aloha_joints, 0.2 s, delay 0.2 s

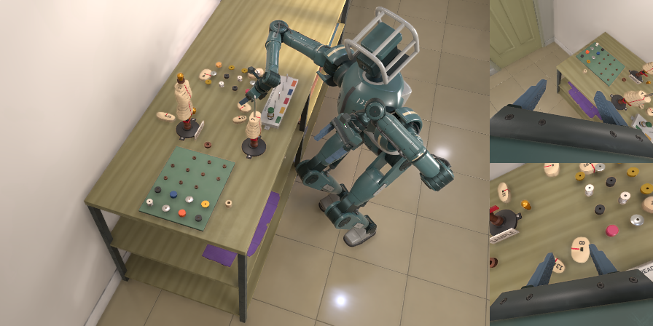R joints 103 68 -104 128 -121 102 115, 419 -362 94, 33 -50 -80, -84 -55 0, 66. L joints 138 64 -87 114 -83 88 43, 433 258 397, 72 -13 -68, -17 -98 0, 91. Torso joints 245. Base. Camera 1108 1055 1585, -27 -56 -78, -90 44 0
[2.406, 1.118, -1.522, 1.982, -1.453, 1.532, 0.745, 0.83, 1.790, 1.180, -1.811, 2.241, -2.104, 1.773, 2.005, 0.60, 0.245, 0.000, 0.000, 0.000]

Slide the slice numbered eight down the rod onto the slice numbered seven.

[2.406, 1.118, -1.522, 1.982, -1.453, 1.532, 0.745, 0.83, 1.702, 1.135, -1.821, 2.138, -2.072, 1.820, 2.230, 0.60, 0.245, 0.000, 0.000, 0.000]
